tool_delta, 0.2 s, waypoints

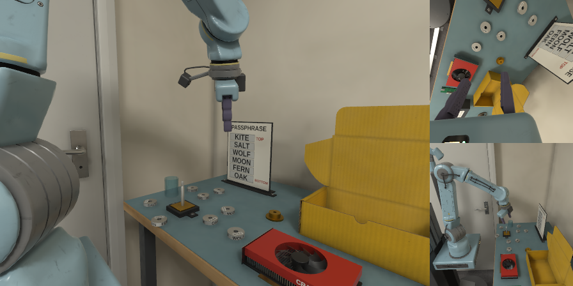R 26 0 508, 6 95 30, -1 -30 95, 57. Base. Camera 1125, 0 12 99, 100 -1 0

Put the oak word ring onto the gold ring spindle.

R505501502495503553500 B500500500
